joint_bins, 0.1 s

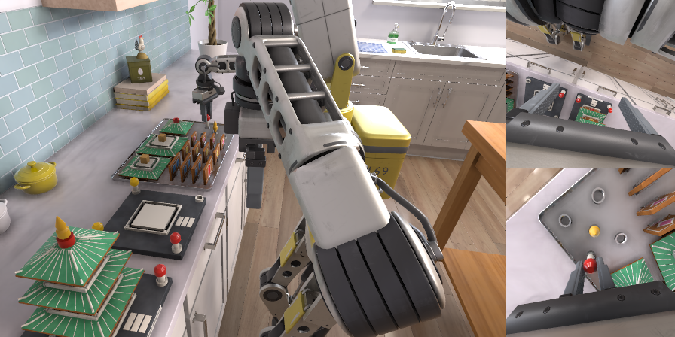R joints 98 83 -102 86 -89 86 -150, 392 -524 968, 0 0 -100, 46 89 0, 23. L joints 156 69 -98 128 -35 115 -110, 200 259 1233, 0 0 -100, 0 100 0, 110. Torso joints 439. Base. Camera 206 669 1516, -1 -84 -55, -100 -2 4

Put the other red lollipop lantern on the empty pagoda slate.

134 128 135 129 128 141 129 48 128 128 128 128 128 128 128 255 128 128 128 128
